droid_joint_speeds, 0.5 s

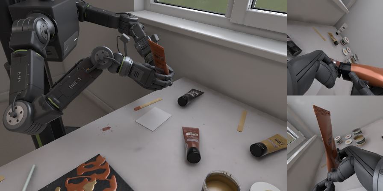R joints 7 51 7 130 32 -63 117, 537 -316 220, 74 60 -31, 57 -80 -18, 34, tips 12 16 104, 18 61 105, 3 63 105, -11 61 102, -23 59 91. L joints 79 -4 -89 71 46 -28 143, 544 -294 174, -10 -98 -18, -89 0 46, 0, tips 18 -37 68, 14 -42 105, 5 -36 63, -9 -34 55, -19 -33 50. Torso joints 602. Camera 496 -939 536, -3 84 -54, 100 4 1

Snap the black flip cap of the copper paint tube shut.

[0.00, 0.00, 0.00, 0.00, 0.00, 0.00, 0.00, 0.76, 0.000, 0.000, 0.000, 0.000, 0.000, 0.000, 0.000, 0.000, 0.000, 0.000, 0.000, 0.000, 0.000, 0.000, 0.000, 0.03, -0.01, -0.01, 0.00, 0.00, -0.01, 0.03, 1.00, 0.000, 0.000, 0.000, 0.000, -0.003, 0.002, 0.000, 0.000, 0.000, 0.000, 0.000, 0.000, 0.000, 0.000, 0.000, 0.000]
